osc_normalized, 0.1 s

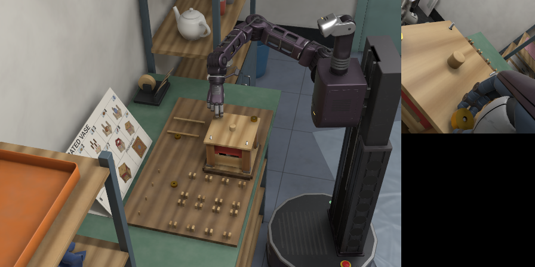R 484 -7 189, 1 -2 -100, 8 100 -1, 19, tips 12 24 104, 21 56 106, 5 56 105, -8 34 53, -18 33 48. Base. Camera 491 1536 1468, 3 -74 -67, -100 -1 -4

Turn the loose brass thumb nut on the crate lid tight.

[0.000, 0.001, 0.002, -0.001, -0.001, -0.242, 0.90, 0.005, 0.007, 0.000, -0.005, -0.007, -0.002, 0.000, -0.006, -0.002, 0.000, 0.000, 0.000, 0.000, 0.000, 0.000, 0.000, 0.000, 0.000]
